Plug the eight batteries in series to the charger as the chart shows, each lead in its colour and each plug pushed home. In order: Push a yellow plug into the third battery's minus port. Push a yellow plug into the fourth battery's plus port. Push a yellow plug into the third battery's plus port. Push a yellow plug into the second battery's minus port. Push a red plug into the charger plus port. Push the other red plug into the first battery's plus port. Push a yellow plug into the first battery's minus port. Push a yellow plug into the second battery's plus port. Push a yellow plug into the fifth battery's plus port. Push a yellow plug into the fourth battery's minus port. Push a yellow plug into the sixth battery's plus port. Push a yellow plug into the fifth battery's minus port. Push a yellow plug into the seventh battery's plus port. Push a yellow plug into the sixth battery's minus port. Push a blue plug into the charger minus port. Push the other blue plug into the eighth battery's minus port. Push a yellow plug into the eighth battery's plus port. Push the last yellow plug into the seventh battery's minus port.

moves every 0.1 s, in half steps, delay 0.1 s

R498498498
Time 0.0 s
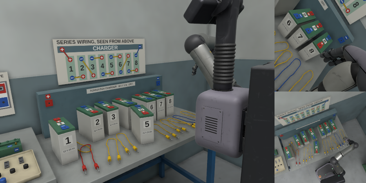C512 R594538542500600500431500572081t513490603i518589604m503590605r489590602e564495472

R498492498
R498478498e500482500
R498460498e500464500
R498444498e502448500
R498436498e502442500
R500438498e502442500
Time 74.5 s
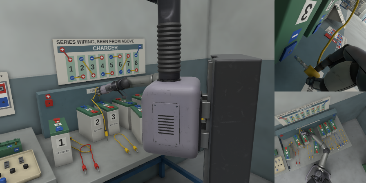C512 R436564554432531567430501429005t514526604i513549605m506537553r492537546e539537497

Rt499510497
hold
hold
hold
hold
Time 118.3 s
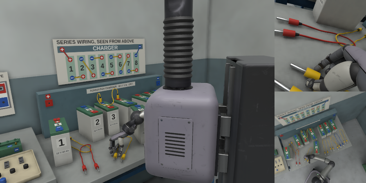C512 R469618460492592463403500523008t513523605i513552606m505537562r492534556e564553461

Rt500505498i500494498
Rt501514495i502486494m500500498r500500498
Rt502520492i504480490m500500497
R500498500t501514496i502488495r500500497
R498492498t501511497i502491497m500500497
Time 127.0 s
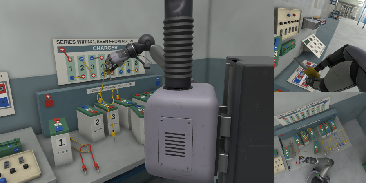C512 R467518461436560549435493424005t514526605i513549605m505538552r492536547e559544466

hold
hold
hold
hold
hold
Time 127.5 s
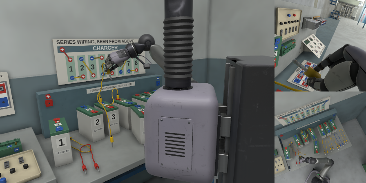C512 R467518461436560549435493424006t512526604i513549605m505538552r492536547e559544466

hold
hold
hold
hold
Rt501511497i501490497
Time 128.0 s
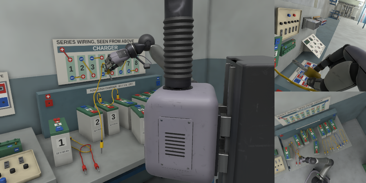C512 R467518461436560549435493424006t512525604i513549605m505538552r492536547e559544466

hold
hold
hold
hold
hold
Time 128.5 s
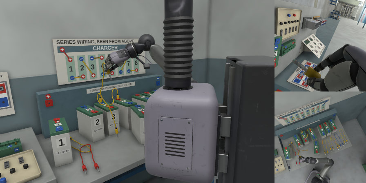C512 R467518461436560549435493424006t512526604i513549606m505538552r492536547e559544466

hold
hold
hold
hold
hold
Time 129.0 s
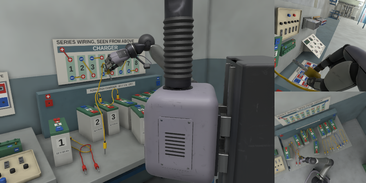C512 R467518461436560549435493424006t512526604i513549606m505538552r492536547e559544466

hold
hold
hold
hold
hold
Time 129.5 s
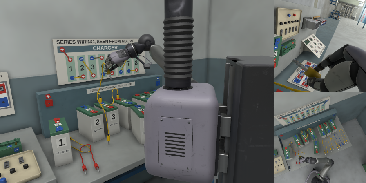C512 R467518461436560549435493424006t512526604i513549606m505538552r492536547e559544466

hold
hold
hold
hold
hold
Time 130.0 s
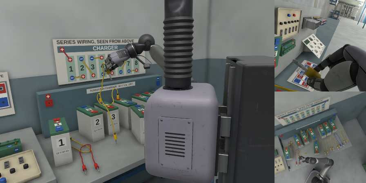C512 R467518461436560549435493424006t512526604i513549606m505538552r492536547e559544466

hold
Rt502510497
hold
hold
R507492495500492500500
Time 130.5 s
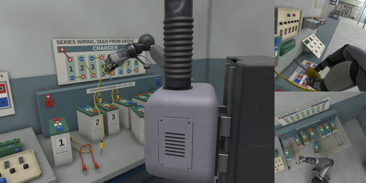C512 R467518461436560549435493424006t513526604i513549606m505538552r492536547e559544466

R514484491500484500500
R523476489500474500500
R528474486500468500500
R530474484500464500500
R532476485500462500500
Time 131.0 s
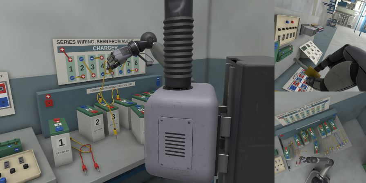C512 R470515460431560541444493417006t514526604i513549606m505538552r492536547e559544466

R532480485500462500500
R532484487500464500500
R530490486500464500500
R528494486500466500500
R525498487500468500500
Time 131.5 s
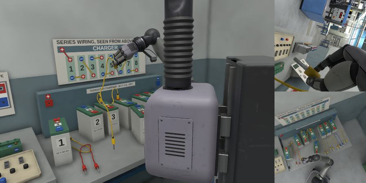C512 R477511457423560522467492406005t514526604i513549606m505538552r492536547e558544466

R523500487500470500500
R521502488500474500500t499510497
R516506491500478500500
R510522494
R502540498500492500500
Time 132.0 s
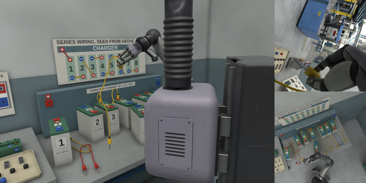C512 R481512454420560506486492401005t513526604i513549606m505538552r492536547e558545466

R499562504
R496578509
R495592515
R493596521
R492580525502506500500
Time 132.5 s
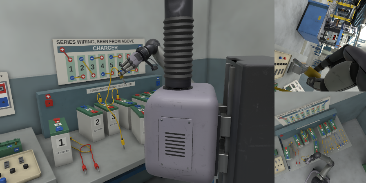C512 R482524455420560504490492401005t513526604i513549606m505538552r492536547e563552463

R491558531503514505500t500511497i502488496
R485548548506526510500t501513496i503486495
R478552571505536513500t500510497i502489496
R468556597502542511500
R463558619495544505500t501512496i501487495
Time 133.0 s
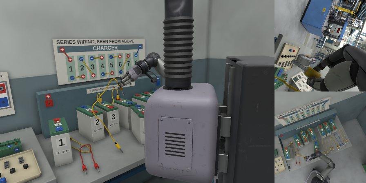C512 R479537464418556514479493402005t513526604i514549606m505538552r492536547e568560457

R459550636487542495500t501515495i502485494
R455540646482540490500t502517494i503483493
R452538647487538493500t502519493i504481492
R451544643498536502500t502521492i503479490
R451560636515534514500t502522492i503478490
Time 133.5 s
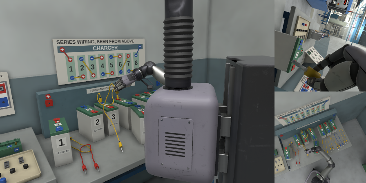C512 R471547491425559531453487413005t513526604i514549605m505538552r492536547e565556460

R450572628530532523500
R449576616535528526500
R450568601532522524500
R456552578521514515500
R466534558512510509500t505522492
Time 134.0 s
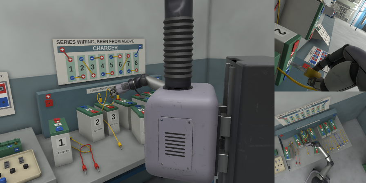C512 R461560517427543553438491422004t511526604i515548606m505538552r492536547e559555464

R478516534
hold
Rt504515495i501485494
Rt504510497i500490496
hold
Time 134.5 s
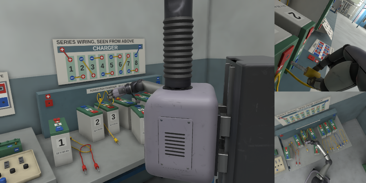C512 R457565525427537558435492424005t512526604i515548606m505538552r492536547e555553466

hold
Rt501510497
hold
hold
R503500497510500500500
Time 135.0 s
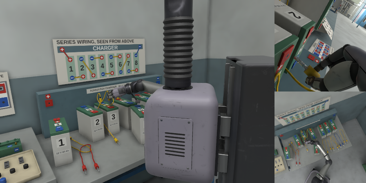C512 R457565525428537558435492424005t515526604i514549605m505538552r492536547e555553466

R505500495521500499500
R508504494523500499500
R505508495519500498500t499510497
R503512497e501518494
R500516498
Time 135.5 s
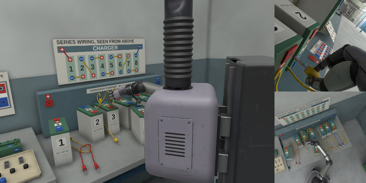C512 R458565524428531562435501424006t515525604i514549605m505538552r492536547e556555465

R500514498
hold
hold
hold
hold
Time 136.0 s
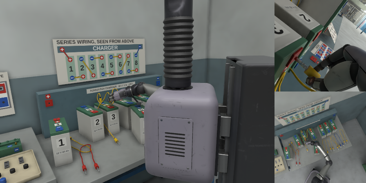C512 R458568524428530562435502424006t515526604i514549605m505538552r492536547e556557464

hold
hold
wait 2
R505500495495500493500
R509504490489500485500
R509506490481500477500t498510497
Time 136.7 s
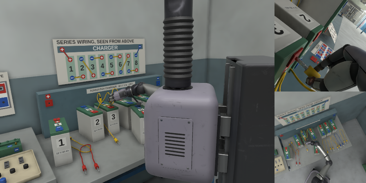C512 R458568524428531562435502424006t515526604i514549605m505538552r492536547e556557464

R503510495476500470500
R500514498473500467500t498511497i501489496
R498518500474500470500t499513496i502486495
R498514500481500477500t501510497i502489496
hold
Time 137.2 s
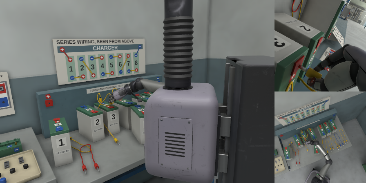C512 R459571523436553556436502423005t512526604i513549605m505538552r492536547e554549467

Rt503512497i502487495
Rt503514496i502485494
R500502500t503516495i502483493
Rt503518494i503481492
Rt504523491i505477489
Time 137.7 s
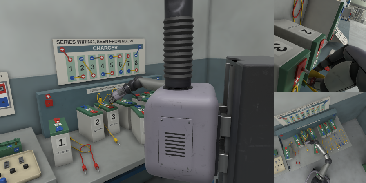C512 R459572523439559553436502423005t512526604i513549605m505538552r492536547e553546468

Rt504526489i505474486
R500504500t504526489
R500506500i505473486
R500510500
R500516500
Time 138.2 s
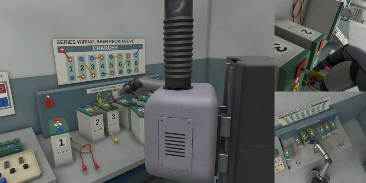C512 R459572523439559553436502423004t512527604i514549605m505538552r492536547e552546468

R500518500
hold
R500508500
hold
hold
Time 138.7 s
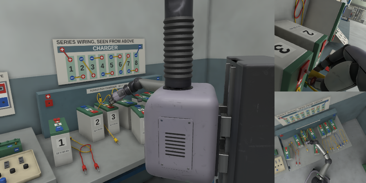C512 R459574523439559553436502423004t511527604i513549605m505538552r492536547e553546468

Rt506526489
hold
Rt505520492i504479490
R500504500496502499500t501507498i501493498
R500500500493502496500t500499500i500501500
R498494502489502493500t500498500i500502500
R498484502488502489500t501497500i500503500
